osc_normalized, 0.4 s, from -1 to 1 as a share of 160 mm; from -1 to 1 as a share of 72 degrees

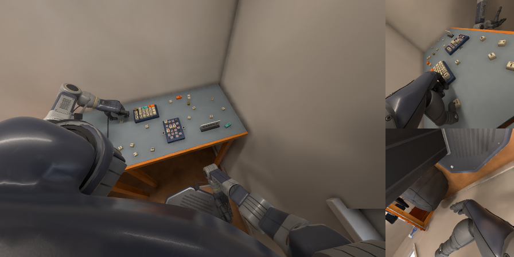R 108 -148 656, -73 -62 27, -19 -19 -96, 96, tips 15 -12 123, 21 106 124, 4 106 125, -13 107 122, -28 104 102. L 365 542 831, 4 -6 -100, -52 85 -7, 20, tips 16 -22 107, 17 -71 107, 6 -44 74, -10 -40 66, -21 -39 59. Base. Camera 96 26 1438, 49 17 -86, 34 -94 0

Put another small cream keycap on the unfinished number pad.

[0.000, 0.000, 0.000, 0.000, 0.000, 0.000, -1.00, 0.000, 0.000, 0.000, 0.000, 0.000, 0.000, 0.000, 0.000, 0.000, 0.000, 0.000, 0.000, 0.000, 0.000, 0.000, -0.012, 0.055, -0.103, -0.001, 0.000, -0.008, 0.58, 0.000, 0.000, 0.000, 0.000, 0.000, 0.000, 0.000, 0.000, 0.000, 0.000, 0.000, 0.000, 0.000, 0.000, 0.000, 0.000, 0.000, 0.000]
